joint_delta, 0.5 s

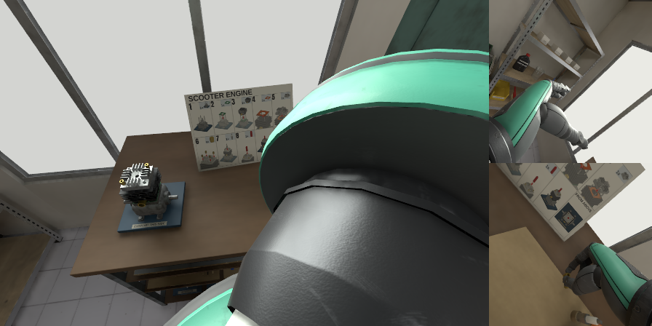R joints -51 28 57 87 79 -45 -38, 108 -676 62, 1 -1 -100, 91 -42 1, 0, tips 15 36 124, 16 56 125, 7 44 66, -9 41 58, -21 40 53. L joints -1 24 51 130 78 -65 55, 402 387 519, 63 -77 -9, -78 -61 -14, 96, tips 15 12 123, 21 -106 124, 4 -106 125, -13 -107 122, -28 -104 102. Torso joints 444. Base. Head -54 48. Camera 47 -64 642, 39 -55 -74, -81 -58 0

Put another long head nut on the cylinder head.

R507476511537471496515500t502510497i502490497m500501498r499501499l500501499 L500499501499501500498500 T501 B500500500
